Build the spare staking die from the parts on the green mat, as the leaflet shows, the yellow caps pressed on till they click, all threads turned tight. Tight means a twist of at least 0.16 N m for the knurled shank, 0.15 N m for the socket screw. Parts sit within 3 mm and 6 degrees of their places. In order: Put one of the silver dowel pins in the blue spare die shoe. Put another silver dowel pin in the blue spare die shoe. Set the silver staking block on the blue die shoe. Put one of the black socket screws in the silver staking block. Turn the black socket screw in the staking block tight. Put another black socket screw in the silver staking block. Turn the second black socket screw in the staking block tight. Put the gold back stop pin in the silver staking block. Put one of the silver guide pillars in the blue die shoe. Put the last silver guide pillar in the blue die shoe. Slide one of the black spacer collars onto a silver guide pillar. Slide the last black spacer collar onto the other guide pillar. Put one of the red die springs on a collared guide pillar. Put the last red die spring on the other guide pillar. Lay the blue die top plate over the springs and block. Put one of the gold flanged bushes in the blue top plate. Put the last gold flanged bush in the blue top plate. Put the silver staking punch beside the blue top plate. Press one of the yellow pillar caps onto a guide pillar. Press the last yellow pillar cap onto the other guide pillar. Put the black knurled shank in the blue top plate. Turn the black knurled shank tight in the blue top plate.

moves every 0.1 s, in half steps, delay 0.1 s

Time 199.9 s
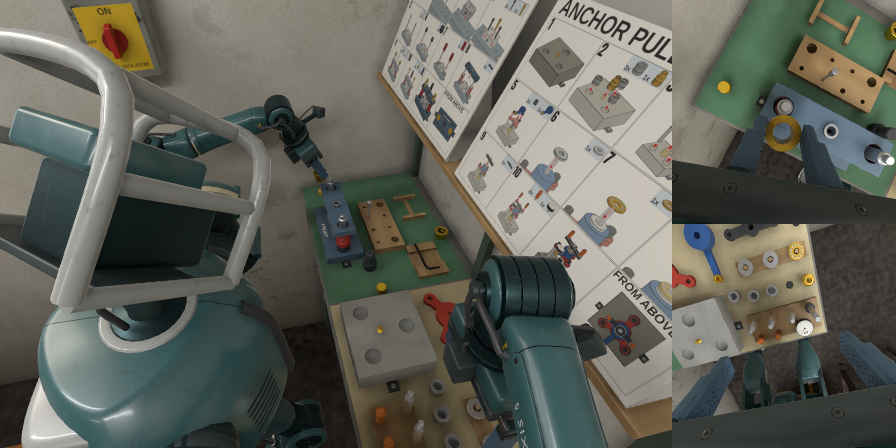C544 R536624296501600500515500401110e525582223 L485654458538591519545500411035e394618425

L524502512
L513502507
L506504503
L503510501
L500516500
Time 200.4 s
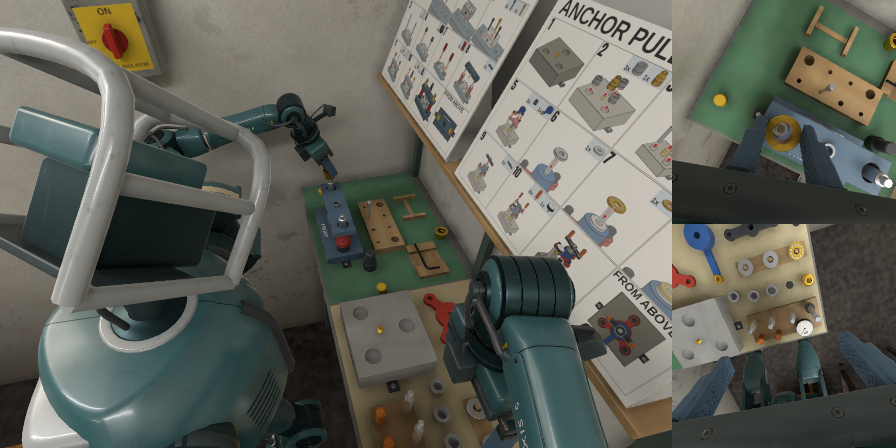C544 R536624296501600500515500401110e525582223 L490655460538591519545500410035e399617429

L500522500
L500526500
L501528502
L501530502e502508499
L501524502
